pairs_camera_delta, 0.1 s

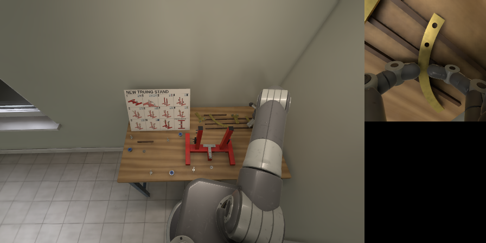R 516 15 1148, -5 50 86, 81 -48 33, 9, tips 0 -20 158, 30 111 168, 0 13 161, -30 115 165. Base. Camera 980, 0 -55 -83

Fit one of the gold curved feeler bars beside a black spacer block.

position x=-2 y=-5 z=-7 rotation rx=-0.1 ry=-0.5 rz=+0.4 grip=-9 thumb thumb_x=+0 thumb_y=+9 thumb_z=-5 index index_x=+0 index_y=-8 index_z=+5 middle middle_x=+0 middle_y=-13 middle_z=-8 ring ring_x=+0 ring_y=-8 ring_z=+6 | base forward=+0 left=+0 turn_left=+0.0
